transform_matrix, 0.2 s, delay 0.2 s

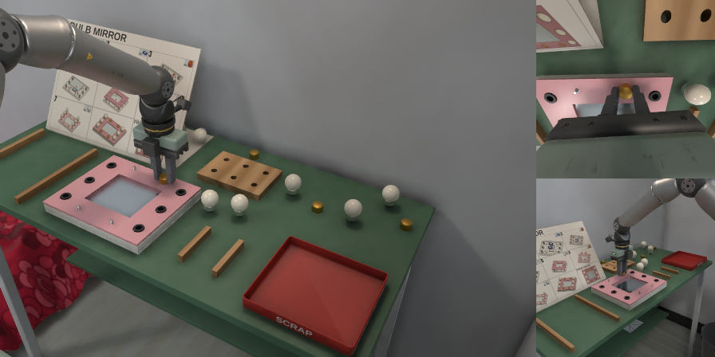R 619 94 46, 0 0 -100, 7 -100 0, 25. Base. Camera -82 -535 702, 72 37 -58, 48 -88 3
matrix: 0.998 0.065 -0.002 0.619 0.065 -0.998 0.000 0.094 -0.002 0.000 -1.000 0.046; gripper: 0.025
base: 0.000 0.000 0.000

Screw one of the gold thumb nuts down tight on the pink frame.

matrix: 0.998 0.063 0.000 0.619 0.063 -0.998 -0.001 0.095 0.000 0.001 -1.000 0.046; gripper: 0.035
